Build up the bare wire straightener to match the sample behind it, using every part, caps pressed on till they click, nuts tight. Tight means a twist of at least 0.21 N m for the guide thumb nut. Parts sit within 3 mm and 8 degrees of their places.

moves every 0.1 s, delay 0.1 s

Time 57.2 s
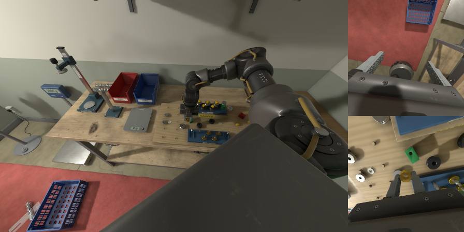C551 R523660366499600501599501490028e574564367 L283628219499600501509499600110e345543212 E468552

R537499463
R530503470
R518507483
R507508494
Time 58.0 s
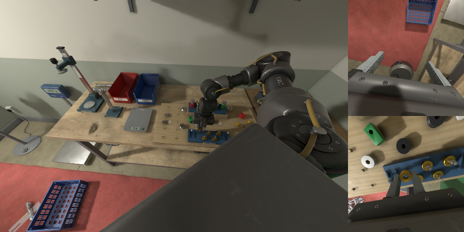C551 R540660350500600500600501490028e591565360 L283628219499600501509499600110e345543212 E468552

R501502501
hold
R501503501
R500503500
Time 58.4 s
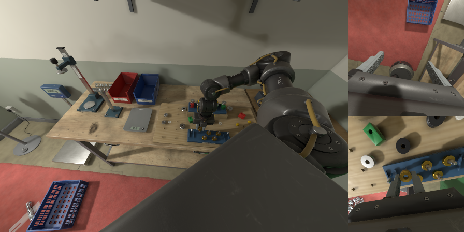C551 R540660350499600500600501490028e591565360 L283628219499600501509499600110e345543212 E468552

R500504500
R500505501
R500507502
R500508502e508498496
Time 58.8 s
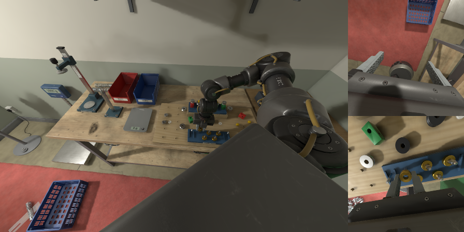C551 R540661349500600500600501490028e591566360 L283628219499600501509499600110e345543212 E468552

R500508501
R500508501
R500508501
R500508502
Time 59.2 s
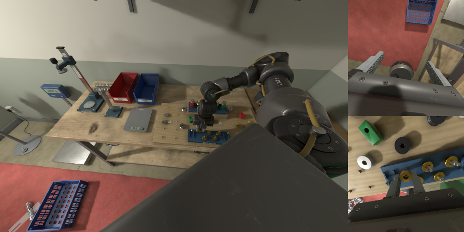C551 R540664349499600500600501490028e590566361 L283628219499600501509499600110e345543212 E468552

R500509501
R500509501
R500508501
R500508501
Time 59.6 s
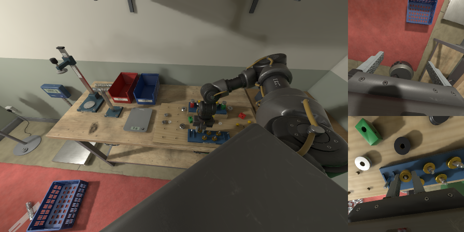C551 R540666349499600501600501490028e590568361 L283628219499600501509499600110e345543212 E468552

R500508501
R500509501
R500509502
R500508502
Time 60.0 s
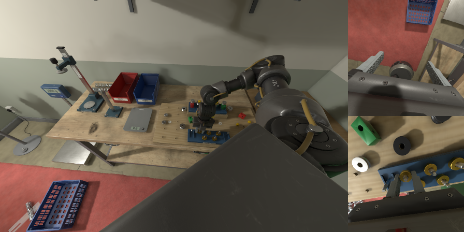C551 R540669349499600501599501490028e589569361 L283628219499600501509499600110e345543212 E468552

R500507501
R500506501
R500505501500500500510
hold
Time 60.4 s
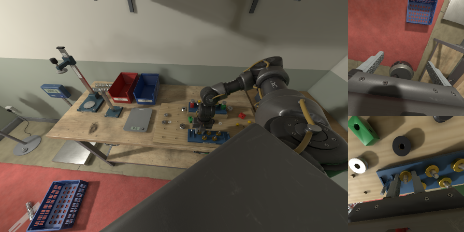C551 R540671349499600501599501490028e589570361 L283628219499600501509499600110e345543212 E468552

R499501501
R499501502
hold
hold
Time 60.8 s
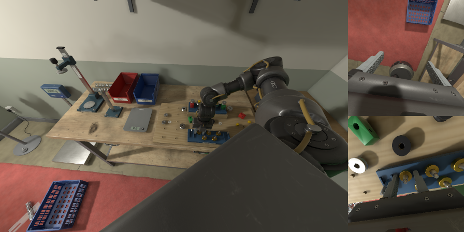C551 R540670349499600501600501490038e589570361 L283628219499600501509499600110e345543212 E468552

hold
hold
R500491504
R501483509
R504485526
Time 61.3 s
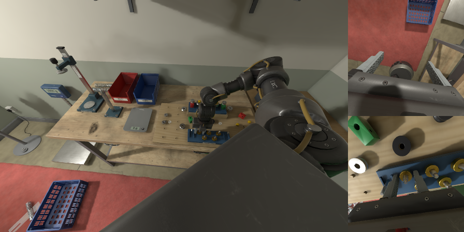C551 R540669349499600500600501490038e589570361 L283628219499600501509499600110e345543212 E468552

R507496541500500500515
R507503545
R506506537
R503505521
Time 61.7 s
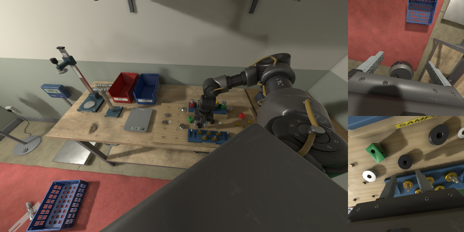C551 R542665362499600501599501490053e592566360 L283628219499600501509499600110e345543212 E468552

R501503509
hold
hold
hold
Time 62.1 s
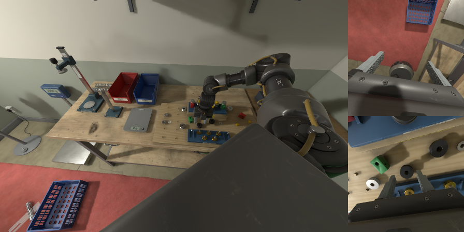C551 R543666367499600501600501490053e592566360 L283628219499600501509499600110e345543212 E468552

hold
hold
R500511501
R500519500
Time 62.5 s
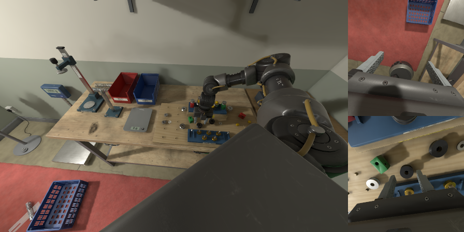C551 R543666366499600501599501490053e591567360 L283628219499600501509499600110e345543212 E468552

R500522500
R500519501
R500515501
R500512501
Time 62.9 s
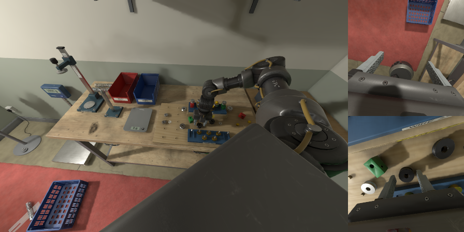C551 R543673366499600501599501490053e590570360 L283628219499600501509499600110e345543212 E468552

R500508502
hold
hold
R499502501500500500474
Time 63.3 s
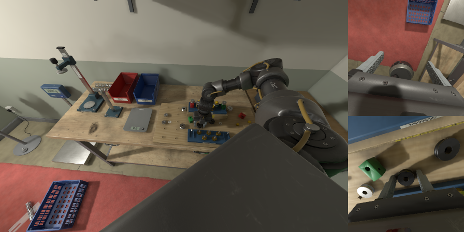C551 R543675366499600501599501490053e589571360 L283628219499600501509499600110e345543212 E468552

hold
hold
hold
hold
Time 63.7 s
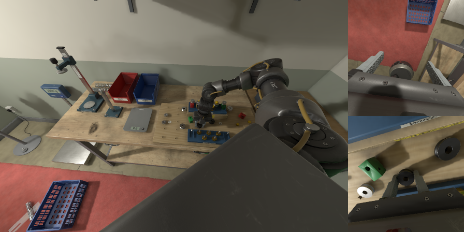C551 R543675366499600501599501490039e589571360 L283628219499600501509499600110e345543212 E468552

hold
R500492501e513488495
R500480500
R500467495
R501461486
R503463474
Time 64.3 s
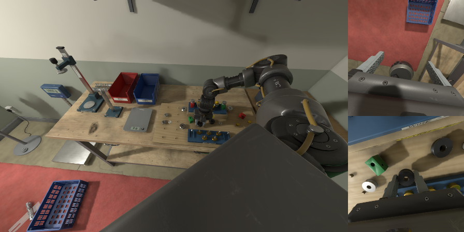C551 R543668365499600501599501490039e591567360 L283628219499600501509499600110e345543212 E468552

R505471463
R505483455
R505493453
R504507460
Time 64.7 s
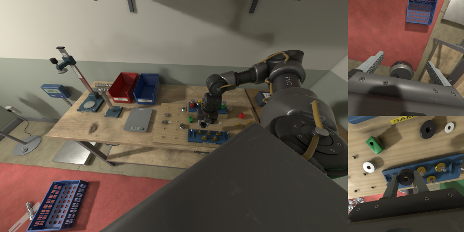C551 R545656352499600502599501490039e597562357 L283628219499600501509499600110e345543212 E468552

R503516471
R501517485
R501511496e505501495
R500506501
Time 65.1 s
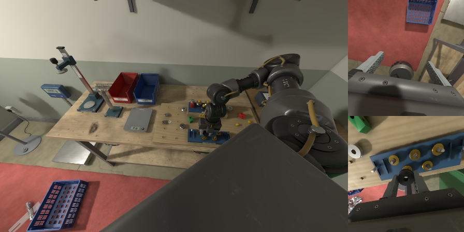C551 R546659339499600501599501490039e597566357 L283628219499600501509499600110e345543212 E468552

hold
hold
hold
hold
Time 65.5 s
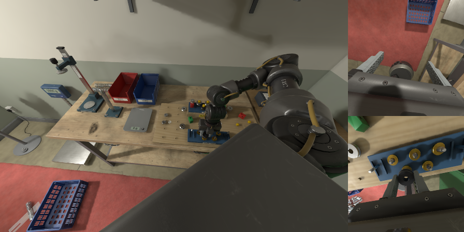C551 R546661339499600501599501490039e597566357 L283628219499600501509499600110e345543212 E468552

R500502502
R501504502
R501506502
R501507502
R500508502
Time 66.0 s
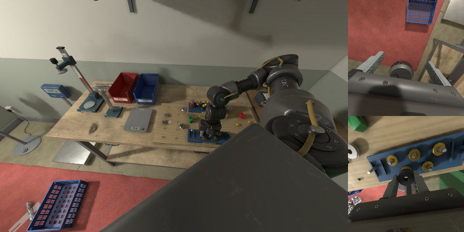C551 R547662339499600501599501490039e597566357 L283628219499600501509499600110e345543212 E468552

R500508501
R500508501
R499508501
R499508502
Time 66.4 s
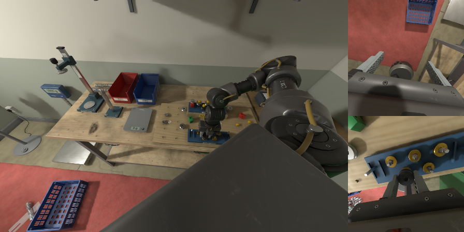C551 R547664339499600501599501490039e597568357 L283628219499600501509499600110e345543212 E468552

R499508501
R499508501
R499508501
R499507501
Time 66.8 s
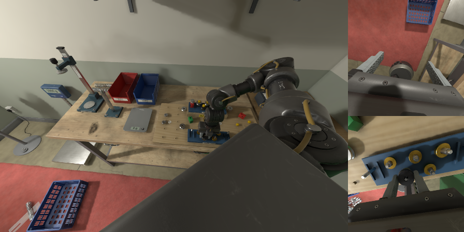C551 R547667339499600501599501490039e596569357 L283628219499600501509499600110e345543212 E468552

hold
R499503501499500500512
hold
hold
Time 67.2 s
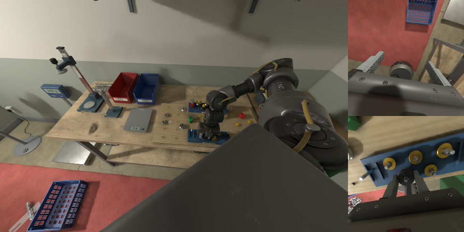C551 R546668339499600500599501490040e596570357 L283628219499600501509499600110e345543212 E468552

hold
hold
hold
hold
hold
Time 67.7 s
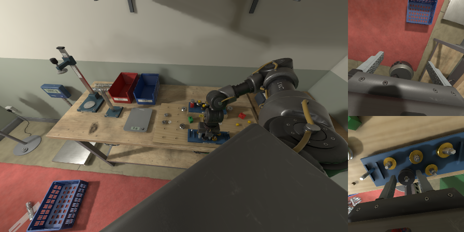C551 R546668339499600500599501490051e596570357 L283628219499600501509499600110e345543212 E468552

R501502501
hold
hold
hold
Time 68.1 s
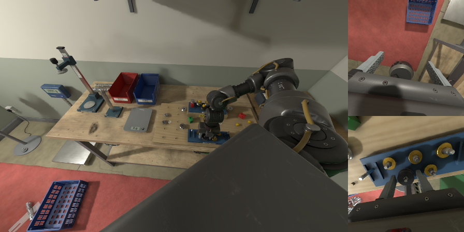C551 R547668339499600500599501490051e596570357 L283628219499600501509499600110e345543212 E468552

R500492501
R501481503
R506473513
R513475525500500499503
R520485537
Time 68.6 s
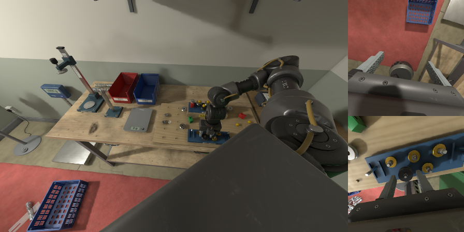C551 R548661340499600500599501490051e599566356 L283628219499600501509499600110e345543212 E468552

R523498544
R525509548
R525513548
R525516546
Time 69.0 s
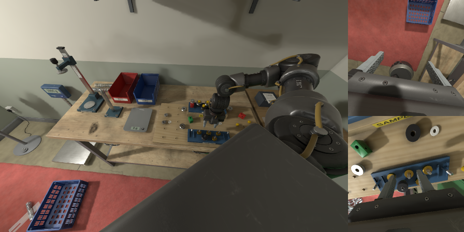C551 R556658356499600500599501490054e606563351 L283628219499600501509499600110e345543212 E468552

R523517543
R518517534e512497491
R513516525501500500500
R506511514
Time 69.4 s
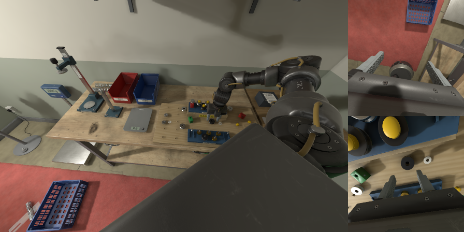C551 R565664372499600500600501490054e606563351 L283628219499600501509499600110e345543212 E468552

hold
hold
hold
hold
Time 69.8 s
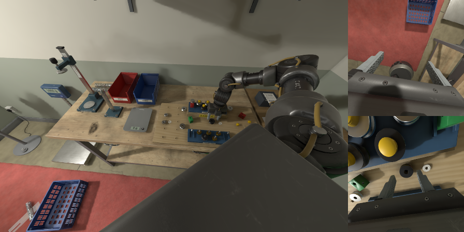C551 R566666374499600500600501490054e606564351 L283627219499600501509499600110e345543212 E468552

R499510501
R499519501
R500522501
R500519501
